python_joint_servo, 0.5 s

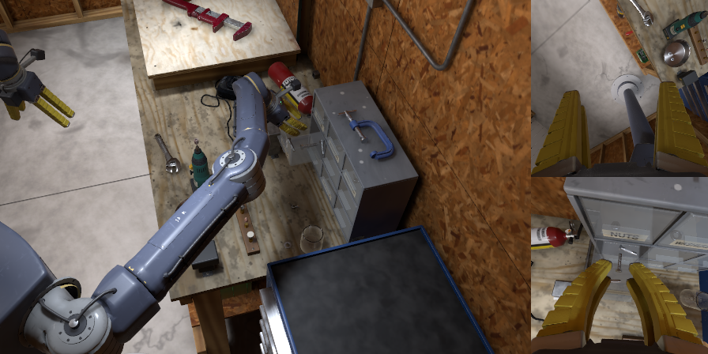R joints 92 9 -109 44 89 -85 -69, 897 -218 227, 48 -42 -77, -67 -75 -1, 27. L joints 117 56 -82 133 -110 123 -125, 402 260 438, 17 0 -98, 30 -95 5, 110. Camera -54 -659 1313, 53 31 -79, 51 -86 1
right.servo_j([1.610, 0.160, -1.899, 0.773, 1.550, -1.479, -1.209])
right.gripper.move(0.027)
left.servo_j([2.045, 0.975, -1.436, 2.323, -1.928, 2.147, -2.183])
left.gripper.move(0.110)

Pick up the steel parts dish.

right.servo_j([1.789, 0.217, -1.868, 1.078, 1.745, -1.734, -1.288])
right.gripper.move(0.025)
left.servo_j([2.045, 0.974, -1.436, 2.324, -1.928, 2.148, -2.182])
